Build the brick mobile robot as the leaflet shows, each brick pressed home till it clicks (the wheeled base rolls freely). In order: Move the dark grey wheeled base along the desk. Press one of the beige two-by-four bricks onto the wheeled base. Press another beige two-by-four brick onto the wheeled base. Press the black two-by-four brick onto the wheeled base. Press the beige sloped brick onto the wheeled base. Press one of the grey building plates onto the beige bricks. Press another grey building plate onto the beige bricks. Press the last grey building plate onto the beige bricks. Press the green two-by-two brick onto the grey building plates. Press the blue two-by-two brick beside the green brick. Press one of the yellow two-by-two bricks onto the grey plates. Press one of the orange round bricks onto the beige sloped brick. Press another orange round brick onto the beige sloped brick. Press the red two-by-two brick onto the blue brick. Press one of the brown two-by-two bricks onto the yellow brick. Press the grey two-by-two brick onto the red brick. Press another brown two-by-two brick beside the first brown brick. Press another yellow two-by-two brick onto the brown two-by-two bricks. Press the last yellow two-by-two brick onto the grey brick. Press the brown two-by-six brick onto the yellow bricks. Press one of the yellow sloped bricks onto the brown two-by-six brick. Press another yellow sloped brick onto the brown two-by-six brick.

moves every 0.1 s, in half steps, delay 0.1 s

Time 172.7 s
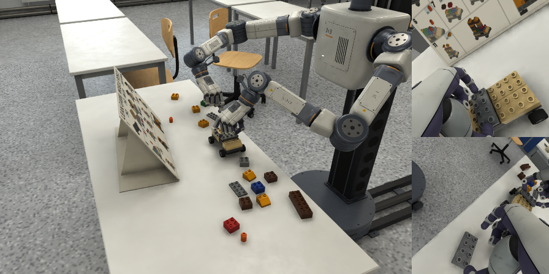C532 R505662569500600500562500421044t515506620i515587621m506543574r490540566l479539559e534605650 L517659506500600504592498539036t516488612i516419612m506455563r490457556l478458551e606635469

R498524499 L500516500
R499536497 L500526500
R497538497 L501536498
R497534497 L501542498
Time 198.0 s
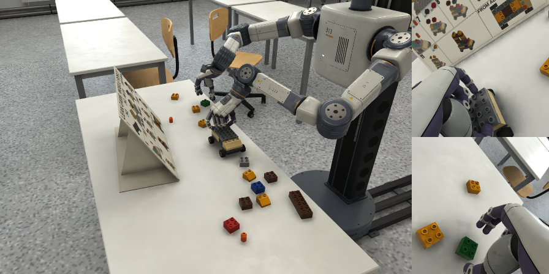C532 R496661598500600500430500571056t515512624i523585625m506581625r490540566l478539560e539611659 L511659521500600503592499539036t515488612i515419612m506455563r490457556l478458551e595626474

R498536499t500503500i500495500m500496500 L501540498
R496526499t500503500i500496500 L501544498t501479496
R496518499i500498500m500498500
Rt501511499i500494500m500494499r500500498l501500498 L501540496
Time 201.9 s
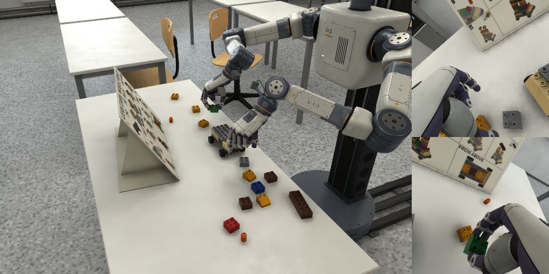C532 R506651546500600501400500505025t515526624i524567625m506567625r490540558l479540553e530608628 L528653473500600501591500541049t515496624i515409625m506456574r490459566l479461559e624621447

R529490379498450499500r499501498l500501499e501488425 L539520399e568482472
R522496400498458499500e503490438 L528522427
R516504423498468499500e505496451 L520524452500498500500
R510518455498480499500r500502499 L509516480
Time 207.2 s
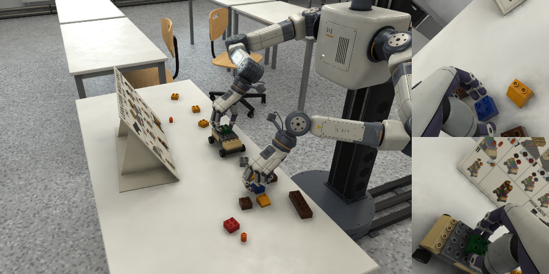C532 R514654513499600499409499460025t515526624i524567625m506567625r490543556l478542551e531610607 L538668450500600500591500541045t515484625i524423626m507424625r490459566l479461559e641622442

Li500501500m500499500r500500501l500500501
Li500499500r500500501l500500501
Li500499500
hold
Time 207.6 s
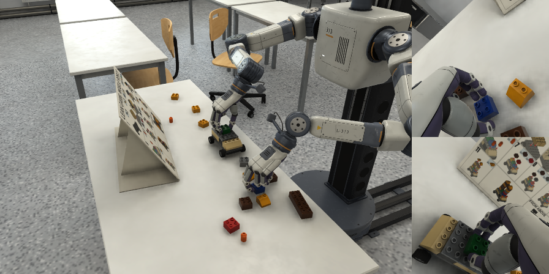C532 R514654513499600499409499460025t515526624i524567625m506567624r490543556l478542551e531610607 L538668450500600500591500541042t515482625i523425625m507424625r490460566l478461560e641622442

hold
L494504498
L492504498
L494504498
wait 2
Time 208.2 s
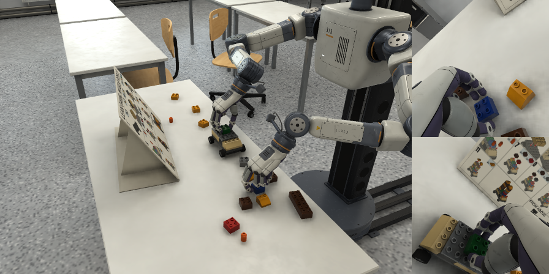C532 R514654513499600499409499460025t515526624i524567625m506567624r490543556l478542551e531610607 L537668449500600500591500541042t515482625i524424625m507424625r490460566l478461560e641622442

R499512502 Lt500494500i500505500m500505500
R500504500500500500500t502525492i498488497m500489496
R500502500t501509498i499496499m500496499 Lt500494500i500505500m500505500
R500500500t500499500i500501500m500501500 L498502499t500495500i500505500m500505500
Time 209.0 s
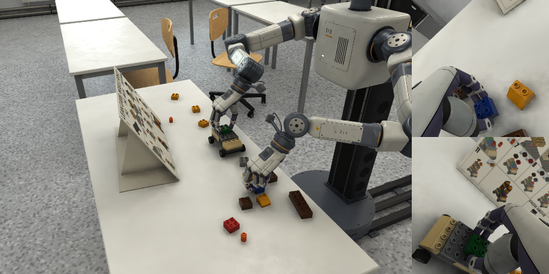C532 R514653513499600499409499460034t515522624i524571625m506571625r490543556l478541551e531610607 L537668449500600500591500541029t515476625i524432626m507432626r490460566l478461560e641622442

R494466517t500497500i500503500r500498507l500499504e492474512 L493456521t503465487i498516495m499514494
R484472537500502500500r500500504e490476532 L485454546t503467488m499515494r500500497l501500497
R466484571500504500500r500500504l501500502 L470452581i498518495m499516494r500500497l501500497
R455496601500504500500r500500502 L459452609
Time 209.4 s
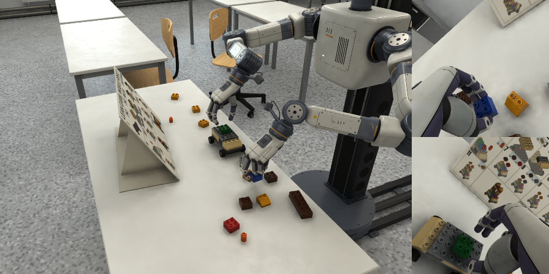C532 R512647518499600499408499460043t515517624i524576625m506576625r490541563l478540556e530606611 L535659456500600500591500541026t515472624i523432625m506432625r490460562l479461556e638620442

R447508619501506498500r500500502l500500502 L454454624498502499500r500500497l500500498e412502532
R447512624501506498500r500500502l500500502 L455458626l500500498e407498539
R447516624503506499500 L455464626500502500500t504467487r500499497l500500498e404498549
R447520624502506501500r500499501 L456470624e408500556
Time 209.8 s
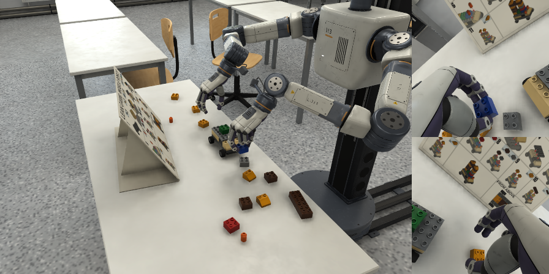C532 R502648543500600499407499464043t515517624i524576625m506576625r490541565l478540558e530606633 L526650481500600500591500540025t515473624i524433625m506432625r490460559l479461554e621621448

R445522623500506500500 L458480610r500499498l500499499e418498558
R448526622500506500500l500499501 L467490590500502500500
R452528610501506498500 L478508560
R458528596500506500500 L490524530r500499499l500499499
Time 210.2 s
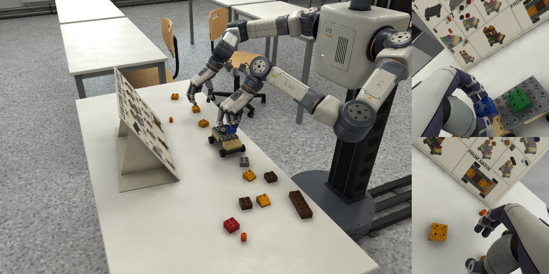C532 R491653569500600500405500468043t515517624i524576625m506576625r490540566l478539559e536605655 L518646503500600500592500539025t515473624i524432625m506432625r490459557l479460552e604620460

R469528570 L497534510
R481526544502502501500l501500500 L499532502
R491516522 L500520500r499499499l500499499
hold
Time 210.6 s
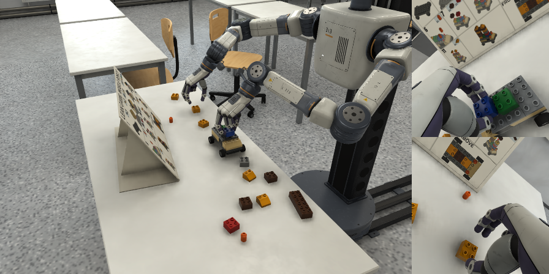C532 R485659582500600500404500471043t515517624i524576625m506576625r490540566l479539560e542606666 L517652506500600500592500539025t515473624i524432625m506432625r490458556l478459551e603623463

hold
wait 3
R499500497 L502498501
hold
R501500498
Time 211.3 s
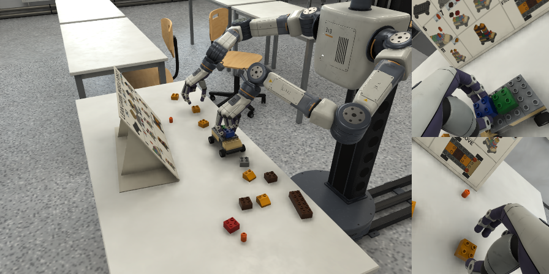C532 R485659583500600500404500471043t515517624i524576625m506576625r490540566l479539560e542606667 L517652505500600500592500539025t515473624i524432625m506432625r490457556l478458551e603624463

Re498494499
hold
hold
R500508500 L501500504
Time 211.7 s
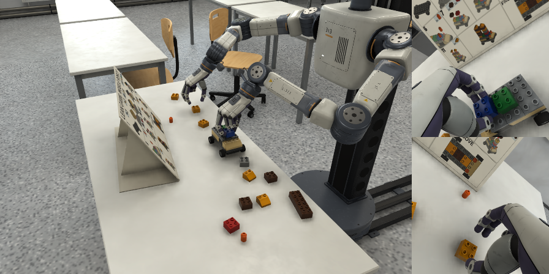C532 R485659582500600500404500471043t515517624i524576625m506576625r490540566l479539560e542605666 L517652505500600500592500539025t515473624i524432625m506432625r490457556l478458551e603624463

R499520502 L501502509499500502500
R501530503
R502536501
R500532500 L500502500
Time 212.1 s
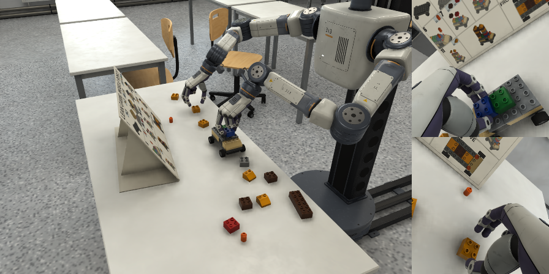C532 R485663583500600500404500471043t515517624i524576625m506576625r490540566l479539560e542606666 L518653507499600500592501539025t515473624i524432625m506432625r490457556l478458551e603624463

R500526500 L498504499
R500514500 L498506499
L500506500
L500504500
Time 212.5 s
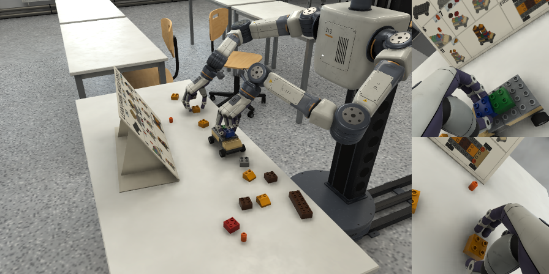C532 R485668582500600500404500471043t515517624i524576625m506576625r490540566l479539560e542609666 L517653507499600500592501539025t515473624i524432625m506432625r490457556l478458551e603624464

hold
hold
hold
L500508500
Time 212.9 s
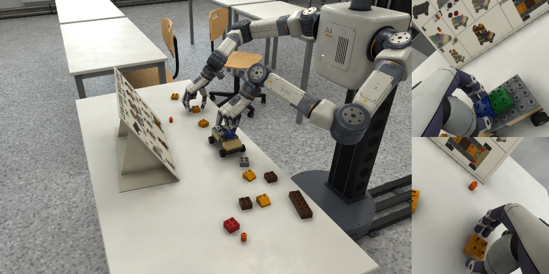C532 R485668582500600500404500471043t515517624i524576625m506576625r490540566l479539560e542609666 L517653507499600500592501539025t515473624i524432625m506432625r490457556l478458551e603625464

L500512500
L500518500
L500524500
L501526498
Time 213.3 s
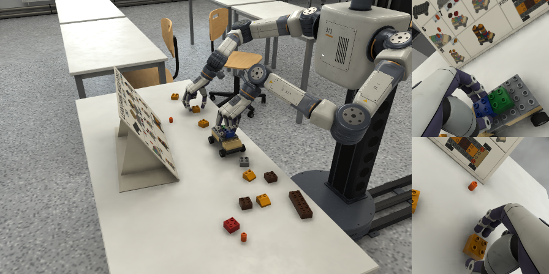C532 R485668583499600500404500471043t515517624i524576625m506576625r490540566l479539560e542609666 L517654507498600500592502539025t515473624i524432625m506432625r490457556l478458551e603625464

L501524498
hold
L501524498
hold
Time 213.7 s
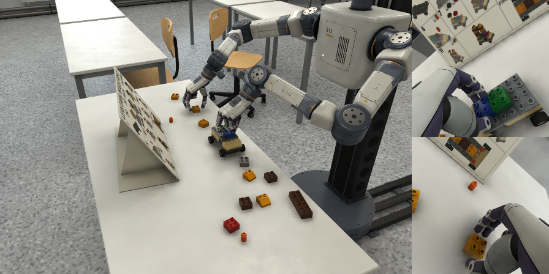C532 R485668583499600500404499471043t515517624i524576625m506576625r490540566l479539560e542609666 L517655507497600500592502539025t515473624i524432625m506432625r490457556l478458551e603625464

hold
hold
Rt500505500i500495500m501496500 L501514498501500498500
L500504500500500500500t503475491i498513496m500511496
R496504499i500495500m500496500 L500502500t501491498i499504499m500504499
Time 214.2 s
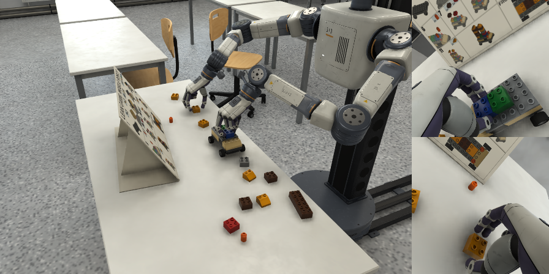C532 R485668583499600500404500471041t515518624i524575625m506575625r490540566l479539560e542609666 L517654507497600500592502539025t515473624i524432625m506432625r490457556l478458551e603626464

Rt500504500i500495500m500496500 L500500500t500501500i500499500m500499500
Ri500495500m500496500 Lt500503500i500497500m500497500
R500496500t500504500i500495500m500496500 L500496500t500505500i500495500m500496500
R500484500t500499500i500499500m500496500 L500482500t500509500i500492500m500491500r500500503l501501504
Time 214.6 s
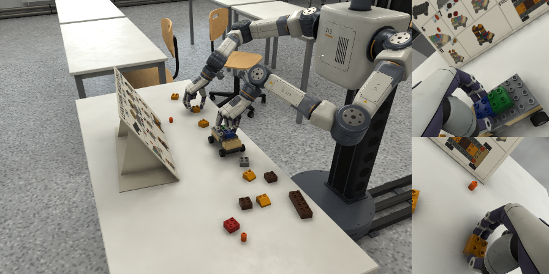C532 R485668583500600500404500471030t515523624i524568626m506570625r490540566l479539560e542609666 L517654507497600500592502539030t515475624i523430626m506430625r490457556l478458551e603625464

R503470499m500495500 L501468498i500495500m500494500r500501504l500501503
R507462483t500507499i500496499m500498499 L501464484500498500500t500504500m500498500r500502507l501502505e497478489
R517458461t502522495i499489497m499494497r500500498l500500498 L503470459500494500500r500501504l500501503e509478478
R529456430500496500500t503533489i498484495m499489495r500500497e474490458 L503482419500488500500t500499500r500499503l500500503e528482465
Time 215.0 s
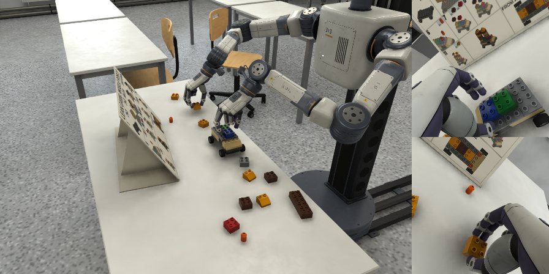C532 R486663582500600500404500471029t515522624i524566625m507566625r490540566l479539560e542607666 L517649506498600500592502539045t515483624i523424626m506423625r490459560l478460554e603623463

R542456404500494500500t504534487i497482494m499486494r500500497l501500497e466492436 L505496386501484498500r500500502l500500503
R548460390501494498500i497481494m500484494r500500497e463498419 L507502368501482498500r500500502l501500502
R550462386501496498500r500500497l501501497e464500409 L508504364500480500500
R550466386500494500500r500500497e469498402 L509508362500480500500r500500501l501500501
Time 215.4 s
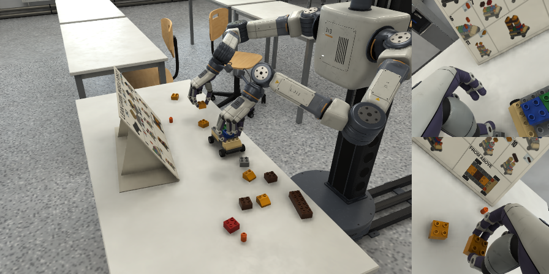C532 R493654563500600500405500468025t515526624i523566626m506567625r490540563l479539557e535606653 L518647484498600500587502549043t515482624i523424626m506424625r490459564l478460558e610620455

R550468386500494500500r500500497l500500498e474496397 L507510361500480500500r500501501
R550474386500494500500r500500497l500500498e482496393 L507512361500482500500l500501501
R548478390500494500500e489494391 L506514363500482500500r500501501
R542488404e496498408 L508516364500480500500
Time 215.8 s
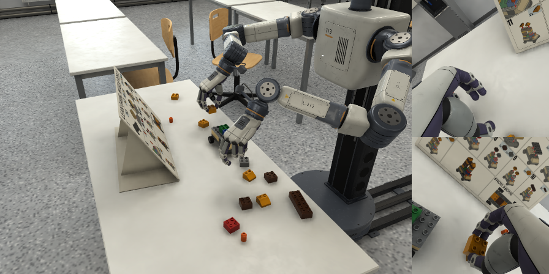C532 R503647539500600500407500464025t515526624i524566626m507567625r490540559l479540554e529605632 L519649455499600500579501561043t515482624i523424626m506424625r490460565l479461559e619617448

R533496423500496500500r500501499l500501499e501500427 L509516362500480500500
R520514452 L506516363498480499500
R509526478 L505518367498480499500
R502532492r499501499l500501499 L505522380500482500500
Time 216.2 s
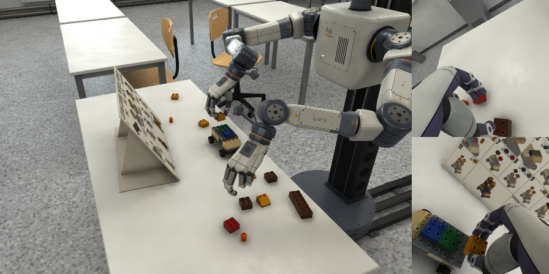C532 R510646522500600501408500461025t515526624i524566626m507567625r491540558l479541552e529605616 L521652426500600500570500571043t515482624i523424626m506424625r490460566l478461560e621615446

R501528498 L505524394500486500500
R502518501 L502524421497490501500
Rm498484493r500501499 L502520448497492501500
L499512477
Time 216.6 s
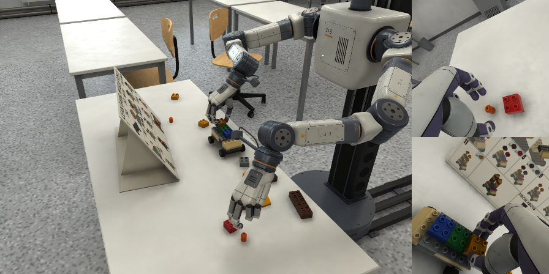C532 R511652521500600500408500461025t515526624i524566626m507567625r490541557l478541551e530608615 L522657403500600501562499578043t515482624i523424626m506424625r490460566l478461560e616613448

L498504493
hold
hold
hold
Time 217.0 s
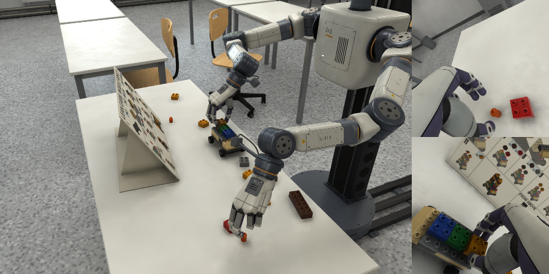C532 R511652522500600500408500461025t515526624i523566626m506567625r490542556l478542551e530608615 L522659400500600500561500580043t515482624i523424626m506424625r490460566l478461560e615613449

hold
Lt500501500i500499500m500501500
Lt500507501i499492501m499509497
Lt500518501i496482501m499525479
Lt500525500i493476499m500530459
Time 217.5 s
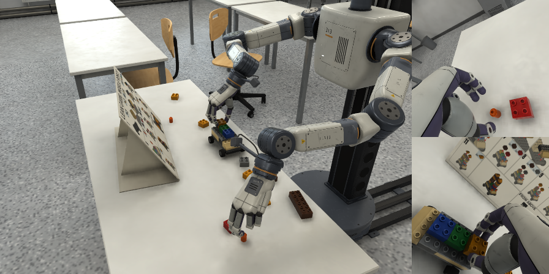C532 R511652522500600500408500461025t515526624i523566626m506567625r490542556l478542551e530608615 L522659400500600500561500580047t515486625i523418626m505431623r490460566l478461560e615613449

Lt500522498i494482498m501520461
Li496489497m501506477
Lm501502491
Lm500501494
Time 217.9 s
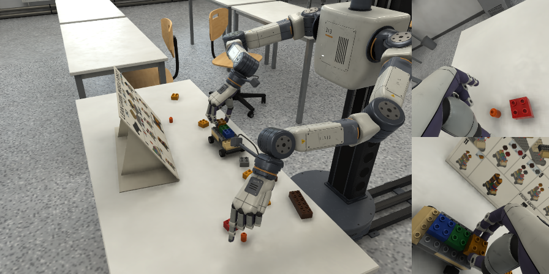C532 R511652522500600500408500461025t515526624i523566626m506567625r490542556l478542551e530608615 L522659400500600500561500580070t515511623i516396624m506456580r490460566l478461560e615613449

Lm500500495
R501500498497500501500 Lt500491501i499511501
R501500496496500501500 L500498500
R501500496494500500500 Li500508501
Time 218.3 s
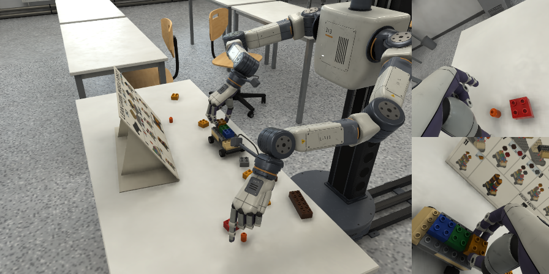C532 R511652521500600499408499461025t515526624i523566626m505567625r490542556l478542551e530609615 L522659400500600500561500580062t515507624i515402625m506457574r490460566l478461560e615613449

R499500497 L498496499t500495500i500504500
R498502499 Lt500496501i500505501
R498504499 L500496500t500490501i500511501m500500498r500499498l501499498
R498506499t503532488i498480493m500485494r500501499 Lt500498500i500499500m500499500r500499500l501500500
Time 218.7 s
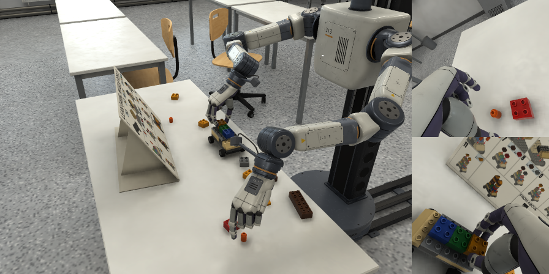C532 R511652521500600497408498461025t515526624i523566626m505567625r490542556l478542551e530609616 L521658400500600500561500580052t515500625i515409626m506457574r490460566l478461560e615613449

R498506499 L500500500i500497499m500500501r500500501
R500506500 L500502500m500500501l500500501
hold
Lt500501500
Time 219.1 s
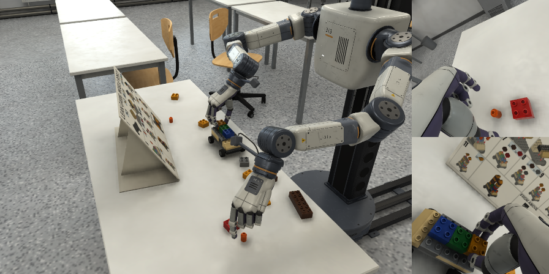C532 R511653521499600497408498461025t515526624i524566626m506567625r490543556l478542551e530610616 L522658400500600500561500580051t515498625i515408625m506456574r490460566l479461560e615613449

hold
R500504500
hold
R500502500 L500506500t500489500i500513500
R502498501 L500518500
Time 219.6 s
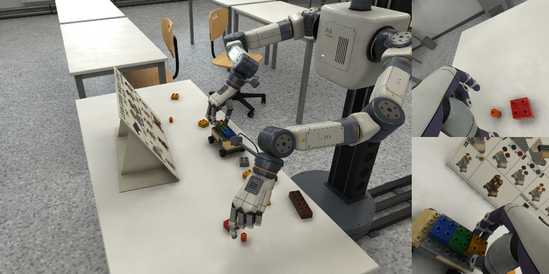C532 R511653521500600497408498461025t515526624i524566626m506567625r490543556l478542551e530610616 L522658400500600500561500580052t515499625i515408625m506456574r490460566l479461560e615613449

L500530500t500490500i500513500
R500500500 L500536500t500490500i500512500
R500504500 L500536500t500490500i500511500
R500510500 L501530498t500491500i500505500
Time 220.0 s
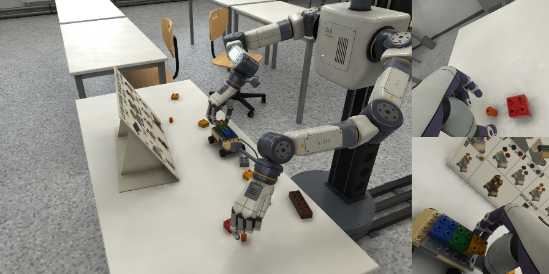C532 R511653521500600497408498461025t515526624i524566626m506567625r490543556l478542551e530610616 L522664401500600500561500580031t515486625i515425625m506456574r490460566l479461560e615615450

R500516500 L500520500t500498500
R500522500 Lt500493498i501510498m500500499r500500499l500500499
R499524502 Lt500496500i500502500m500500501r500500499l501500500
R499524502 Lt501492499i501507499m500500499l500500499
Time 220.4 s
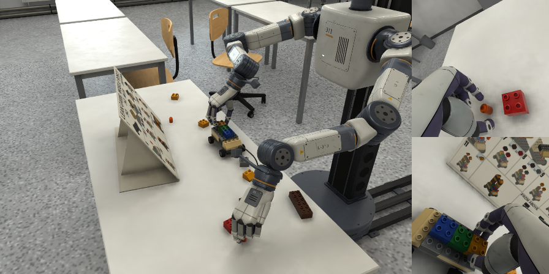C532 R511654521499600497408498461025t515526624i524566626m506567625r490543556l478542551e530611616 L522668401500600500561500580019t515478624i515432625m506457574r490460566l479461560e614616451

R499524502 Lt501483496i502514496m500500497r500500497l500500498
Lt500498500i500502500m500499500r500500501l500500501
Rt504533487i497482494 Lt499506501i498492502m500500502l500500501
Lt499508502i498489502m500500502r500500502
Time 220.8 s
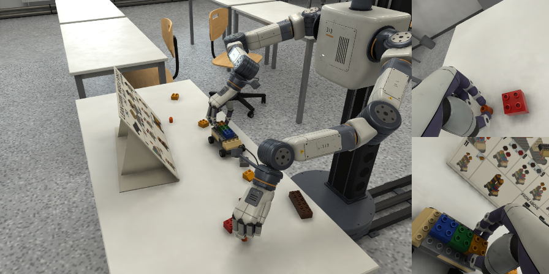C532 R511654521499600496408497461025t515526624i524566626m506566625r490543556l478542551e530611616 L522667401500600500561500580004t516467623i516441623m506456572r490460564l479461558e614616451

Li499494501
Lt500501500i500499500
hold
hold
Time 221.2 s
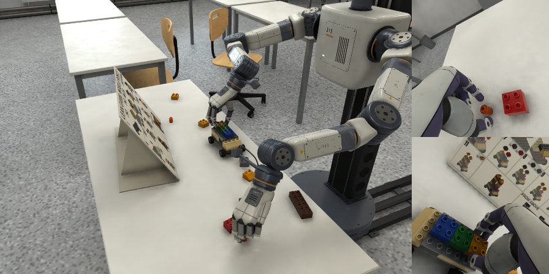C532 R511654520499600496408497461025t515526624i523566626m506566625r490543556l478542551e530611616 L522668401500600500561500580015t515474624i515432625m506456574r490460566l478461560e614616451

hold
L495506496
hold
L494504498
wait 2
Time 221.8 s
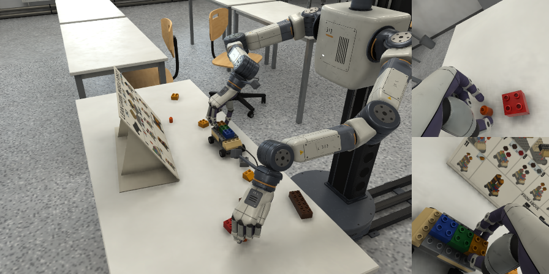C532 R511654520499600496408497461025t515526624i523566626m506566625r490543556l478542551e530611616 L522668400499600500561500580015t515474624i515432625m506456574r490460566l478461560e613616451

R500512500 L500504500t500496500i500505500
R500502500500500500500t502523493i499487496m500490496 L501504503
R500500500t501508498i500496499m500496499 Lt500496500i500505500
R500500500t500499500i500501500m500501500 L500502500t500496500i500505500
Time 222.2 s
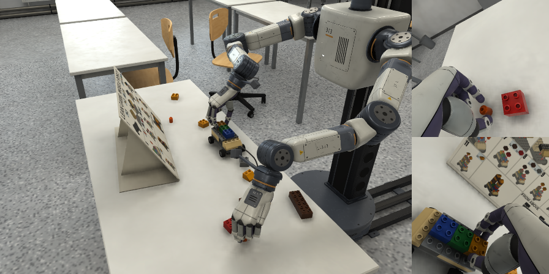C532 R511654520499600496408498461025t515526624i524566626m506567625r490543556l478542551e530611616 L522668401500600500561500580010t515472624i515436625m506457574r490460566l478461560e614617451

R500498500t500497500i499503500m500503500 Li500505500
R500496500t500496500i499505500m500505500e497490501 L500496500t500497500i501505500
R500482500t500492500i500509500m500509500r500500503l500500503 L500484500
R497470501t500494500i500507500m500506500r500499503l500499503 L499470504t501496499i501504498r500500499
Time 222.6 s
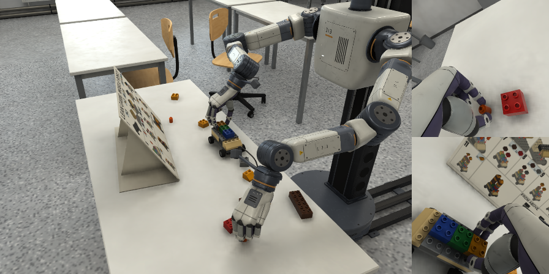C532 R511654520499600496408498461032t515522624i523570626m506570625r490543556l478542551e530610616 L522668401500600500561500580005t515469624i516440626m506457574r490460566l478461560e614617451

R491466508500506500500t500497500r500498507l501498506 L498462520500504500500t501492498i501508497m500500497r500500497l501500498e511484487
R478470516500512500500r500499504 L497462541501510498500t501490497i501509497
R454482531500526500500t500501500i500499499r500500504l500500503 L492462575501520498500t501490497i501510497m500500497r500500497l501499497
R431496551503540499500r500500502l500500502 L489460604500526500500t501489497m500500497r500500497
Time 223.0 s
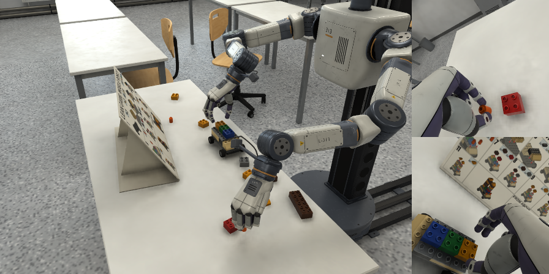C532 R509647522499600496406497465044t515517624i523576626m506576625r490541562l479540557e529607616 L521661405500600500563500578003t515468624i516442625m506456572r490460564l479461558e617614448

R411506566503552499500r500500502 L488462622500530500500i502511496m500500497r500500497l501500498
R399512572503558499500r500500502e498494512 L488464628500532500500m500500497r500500497l500500498
R395518577503560499500l500500501e498494506 L487468630500534500500m500500497r500500497l500500498
R396520576503560499500r500499501e501498498 L487472630503534499500
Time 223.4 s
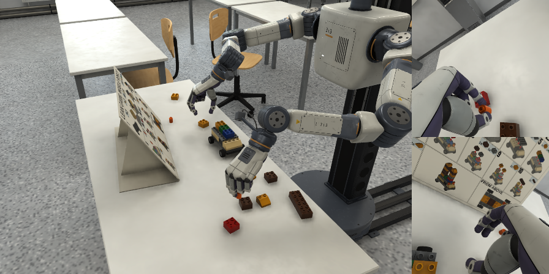C532 R491648535499600498400499499043t515518624i523575625m506576625r490541565l479539559e529606619 L519653429500600499578501563003t515467624i516442625m507456568r490460561l479460555e621616446

R398524574502560501500r500499501e502502488 L487474632503534499500m500500497r500499497l500499498
R404528568502556501500e502502475 L487474632503534499500
R417530561503548499500 L486478634501534498500i501510497m500500497l500499498
R434528548500538500500 L485482630500534500500e465498518
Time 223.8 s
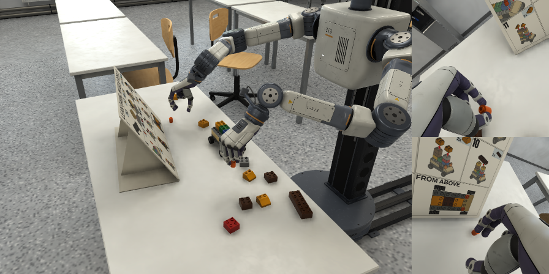C532 R470653551499600499409500541043t515518624i523575625m506576625r490540566l478540559e529606617 L517647456500600500591500542003t515467624i516442625m507456565r490459557l478459553e619616448

R453526533500526500500 L487488632502534501500m500499498r500499499l500499499
R470522520500516500500 L488492628503534499500
R487514508502508501500 L488506616501530498500
L491518594500524500500r499498499
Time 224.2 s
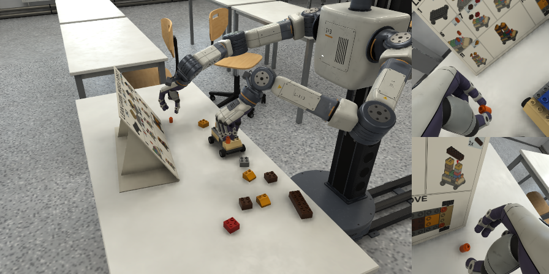C532 R460658559501600499420501559043t515518624i523575625m506576625r490540566l478540559e530607612 L515644484500600500598500519004t515467624i516442625m507455563r490458556l478458551e611617453

L496532558502514501500
R500500500499500502500 L498540527502508501500
L499540508
L499532502
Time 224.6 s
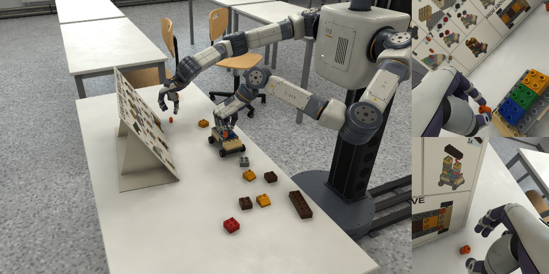C532 R459659559500600500420500560043t515518624i523575625m506576625r490540566l478540559e530607611 L513650498500600500600500507004t515467624i516442625m507455563r490457556l478458551e607621458

L501520498
hold
hold
hold
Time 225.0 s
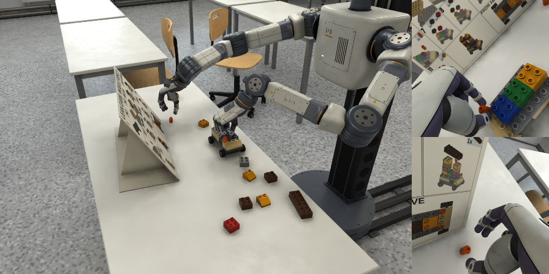C532 R459659559500600500420500560043t515518624i523575625m506576625r490540566l478540559e530607611 L513654498500600500600500506004t515467624i516442625m507455563r490457556l478458551e608623458

hold
hold
L502498501
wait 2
L500498500
hold
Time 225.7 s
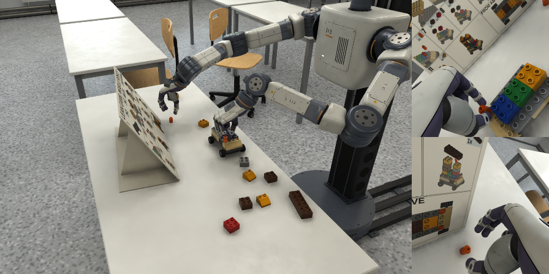C532 R459659559500600500420500560043t515518624i523575625m506576625r490540566l478540559e530607611 L514654498500600500600500506004t515467624i516442625m507455563r490457556l478458551e608623458

hold
Rt500497501i499505502m499496498
Rt500488502i497515503m499480487
Rt500478501i495520501m499473471
